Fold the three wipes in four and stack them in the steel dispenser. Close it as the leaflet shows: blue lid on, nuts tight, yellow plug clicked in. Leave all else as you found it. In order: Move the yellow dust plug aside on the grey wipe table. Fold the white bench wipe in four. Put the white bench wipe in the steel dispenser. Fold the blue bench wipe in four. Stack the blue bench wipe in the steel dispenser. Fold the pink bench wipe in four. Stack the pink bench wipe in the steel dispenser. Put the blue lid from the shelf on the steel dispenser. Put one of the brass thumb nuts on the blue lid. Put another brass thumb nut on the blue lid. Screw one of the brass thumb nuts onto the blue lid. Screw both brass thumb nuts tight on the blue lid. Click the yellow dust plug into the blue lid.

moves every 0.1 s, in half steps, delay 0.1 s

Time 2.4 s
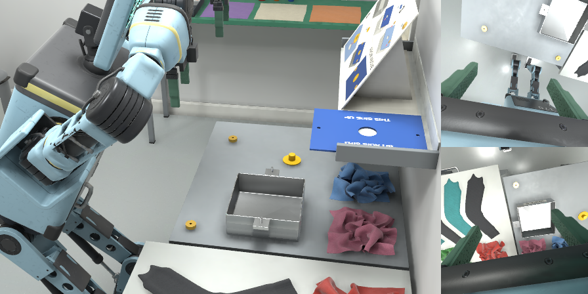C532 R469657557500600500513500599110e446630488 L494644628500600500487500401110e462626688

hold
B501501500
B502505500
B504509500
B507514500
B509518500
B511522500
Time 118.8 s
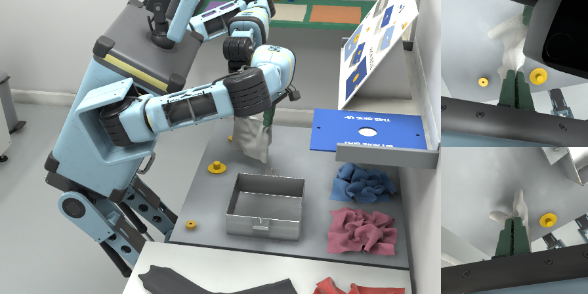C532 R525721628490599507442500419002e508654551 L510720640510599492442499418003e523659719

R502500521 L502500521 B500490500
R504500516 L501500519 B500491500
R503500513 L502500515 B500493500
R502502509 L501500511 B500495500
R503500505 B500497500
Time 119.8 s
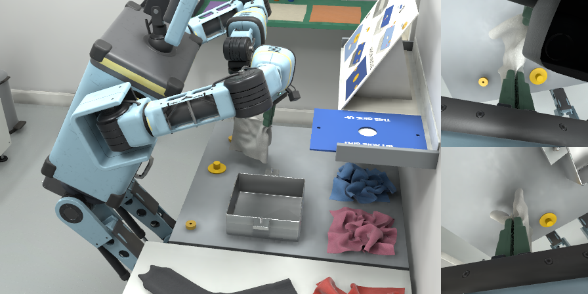C532 R525721628490599507441500419002e508654551 L510721640510599493442499418003e520659720

hold
hold
hold
hold
hold
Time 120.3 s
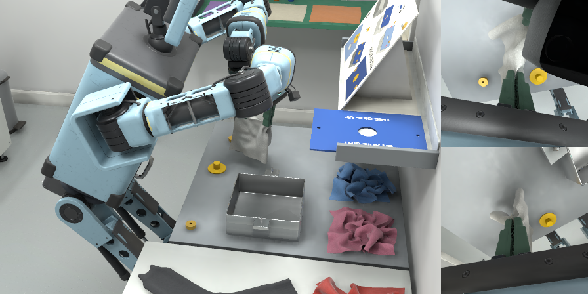C532 R525721628490599507441500419002e508654551 L510721640510599493442499418003e520659720

hold
hold
hold
hold
hold
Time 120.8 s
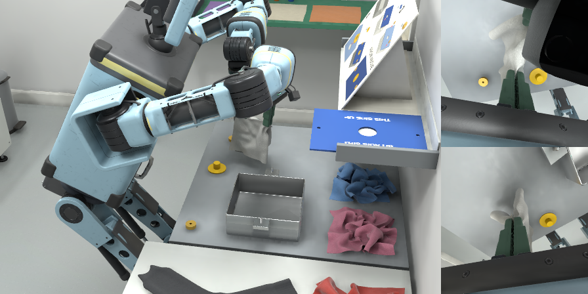C532 R525721628490599507442500419002e508654551 L510721640510599493442499418003e520659720

hold
R497500497500502500500 L496500499500502500500
R492498492499506502500 L495498496500506500500
R488496484499512502500 L492496492499512502500
R483496479498516501500 L489496488497516503500
R478496475497518503500 L485496485497518503500
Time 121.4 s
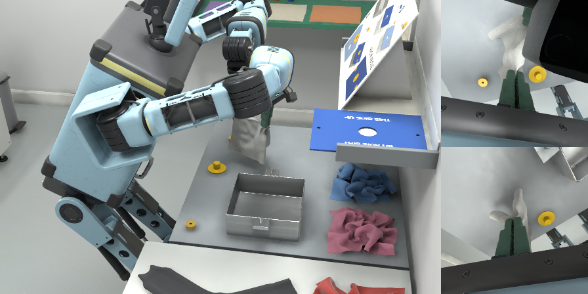C532 R523720625490599507435499424002e507653548 L508720638508599491436498423003e521659719

R476494475497518503500 L484496483499520504500
R477494473497520503500 L485496481499520502500
R477496471497520503500 L486496482498520501500
R477496471497520503500 L486496482497520503500
R477496473497520503500 L486496482497520503500
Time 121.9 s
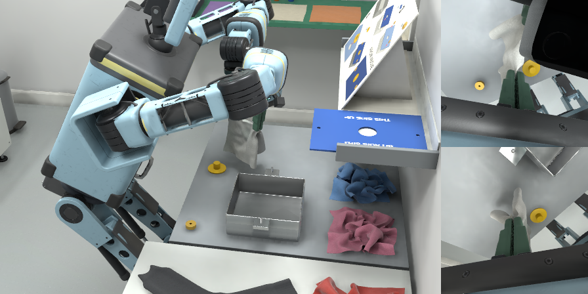C532 R516719618488599507422495437002e504650540 L504719633504599488423495437003e522660715

R477498473497520503500 L486498482497520503500
R477498471497518503500 L487498480499520504500
R479498471497518503500 L488498478499520504500
R479500471497520503500 L488498478497520503500
R477500471497520503500 L488500478497518503500
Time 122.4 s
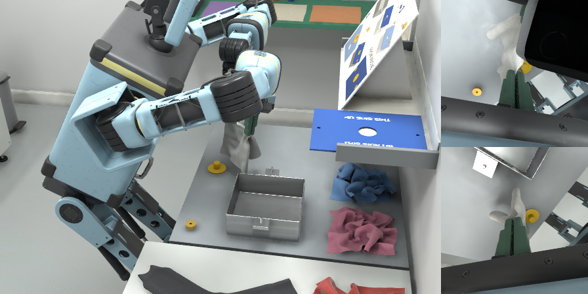C532 R510718610486599507412491453002e500647533 L501718627498599485412491453003e525662710

R475500470498518506500 L488500478498518506500e507502477
R475500470498518508500 L490500478498520506500e505500476
R475500470498518508500 L490500476498520506500
R475500470498518506500 L488500476498518508500
R475498470498518506500 L489500474498518508500
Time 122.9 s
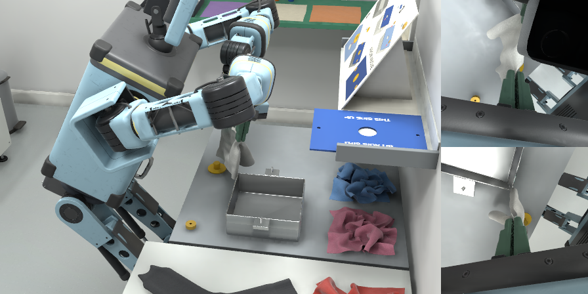C532 R503718602482598508406486470002e496646524 L497718621490598484406485469003e526663703

R475500470498520508500 L489500474498520508500
R475500470498520508500 L489500474498520506500
R477500471498518508500 L489500472498518506500
R478500469498518508500 L490500470500518506500
R479500465498518508500 L490500468500520506500
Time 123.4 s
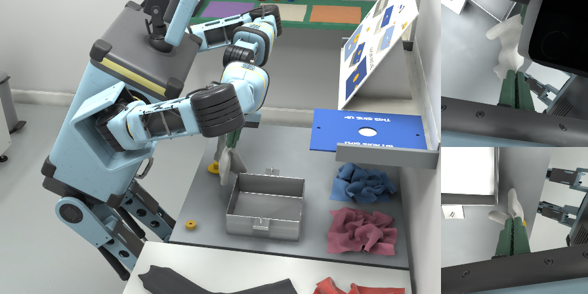C532 R497718595478597510403479486002e491646517 L495718614482597486403480485003e528666697

R479500463498518506500e469496468 L491500466498520508500
R482500462498518506500 L491500464498518508500
R482500460498518506500 L492500462498516506500
R483502449498514508500 L492500454498514506500
R481502441498512506500 L493502444500514506500
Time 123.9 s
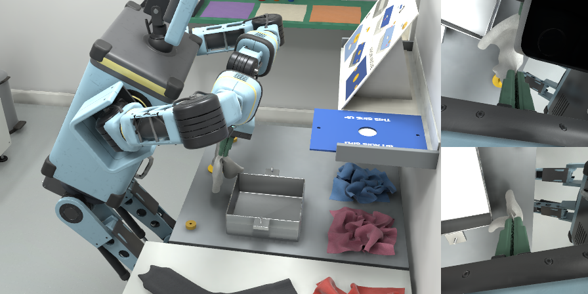C532 R492718584474596513404474503002e483647507 L492718604473596488404473502003e529669686

R481504434500512506500 L491504435500514506500e494504432
R481504434500512506500 L492504433500512506500
R484506439498512506500 L494504440501512504500
R489506451498512506500 L496506449501512504500
R495508467499510504500 L500508465501510504500
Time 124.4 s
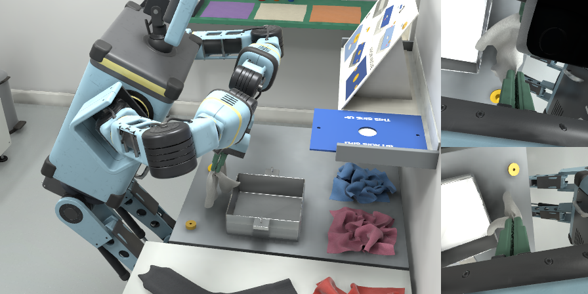C532 R487720566470594517407468515002e465656491 L490720586466594493407467515003e527673665

R504508480499506502500 L508508479499506502500
R516510488498502499500 L520510489499504498500
R532512490499502498500 L534512491499502496500
R546514490499500496500 L548516491499500496500
R557516489500500494500e521496512 L559518490499500496500
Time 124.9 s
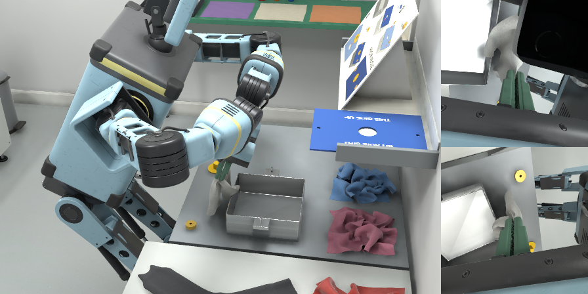C532 R493723562472594518407469517002e465658490 L497723582467594494407469518003e526675662

R563516491 L563516491499500496500
R563516491497500495500 L560514492500500494500
R548514493 L548512493e499500498
R533508495499500496500 L530508496e499498496
R516502496 L515504498e499498502
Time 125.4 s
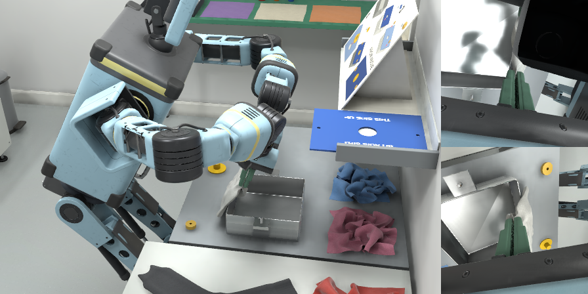C532 R506726560474595517406472518002e471658493 L510726580470595493406472518003e526676661

hold
R500500500
hold
hold
R504502499 L502502499499500498500
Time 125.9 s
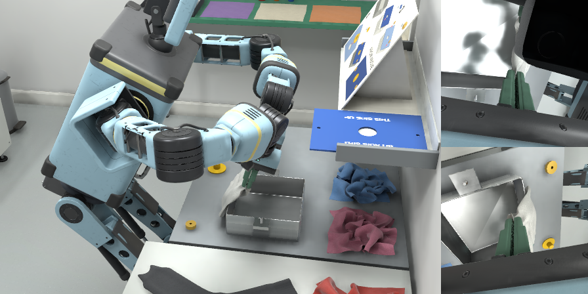C532 R508727560476596517405473518002e472658493 L511727579470595493406472518003e526676661

R509506498 L507508498
R513514497499500496500 L513514497499500496500
R518518497 L518518497500500494500
R518520495499502496500 L519520497500500494500
R520522495498502493500 L522522496500500494500
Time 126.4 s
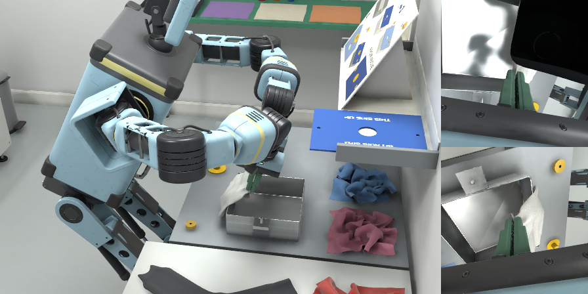C532 R511730559478596517405475518002e473660494 L515730579475596492405476518003e526677660

R522524496498500491500 L522524496498500493500
R522524496498500493500 L522524496498500493500
R520524495500500494500 L522524496498500493500
R520524495500500494500 L520524495500500494500
R520524495498500493500 L519524497500500494500
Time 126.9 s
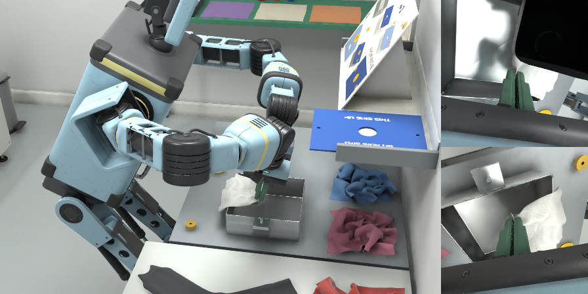C532 R517736558484597516404481518002e475661494 L520736577480598491403482518003e526680660

R519524497498500493500e510502507 L519524497500500494500
R519526497500500494500e507502504 L519524497498500493500
R518526495500500494500 L518526497498502493500
R518526495498500493500 L518526497500500494500
R518526497498500493500 L518526497500500494500e498502493
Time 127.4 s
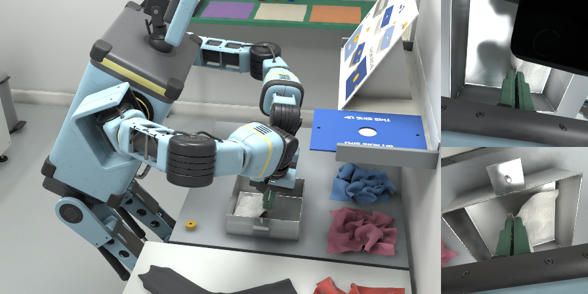C532 R522743557490598515403487518002e478663496 L525743576486598490403488519003e526683659

R518526497498502493500 L518524497498500493500
R518524495 L518524497498500493500
R518526497499500496500 L518526497499500496500
R518526497 L518526497501500496500
R518526497499500496500 L519526497499500496500
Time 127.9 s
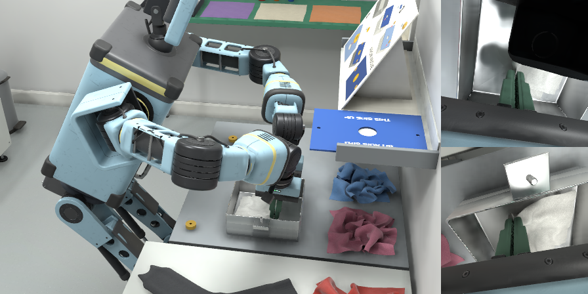C532 R527751556495599513402492519002e481667497 L531751575491599489402493519003e525686657

R518524495499500496500 L519524497
R520520495 L519520497501500498500
R520516495 L519516497501500498500
R516512496 L515512498
R509508496 L511508499
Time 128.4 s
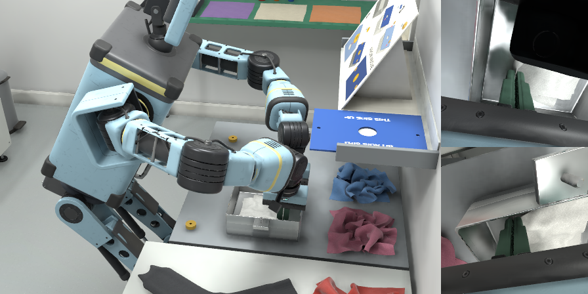C532 R532756555496599513402494519002e483669499 L535756574493599489402495519003e524689656

R505504497
hold
hold
L502500501
hold
hold
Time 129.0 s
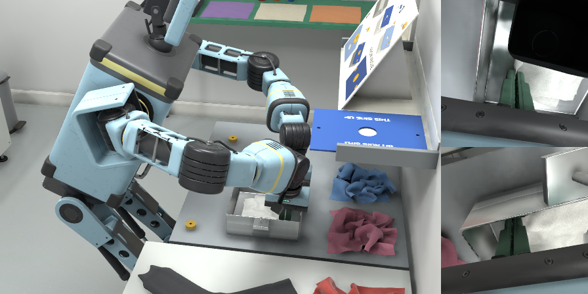C532 R533757555497599513402494519002e484670499 L537756574493599489402495519003e524689655

R502498499498500499518 L504500501500500500518
R507498498 L508502500
R507498498
L501500498502502501497
L498498499502502501490
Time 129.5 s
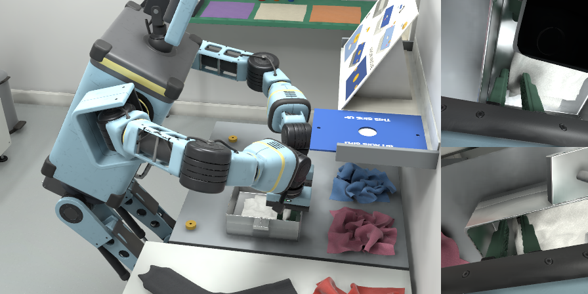C532 R534756555497599513402494519020e484670499 L538757574493599489402495519020e523690654

L500498500500500500503
L500500500
hold
hold
hold
R499494502501500498500 L500492500
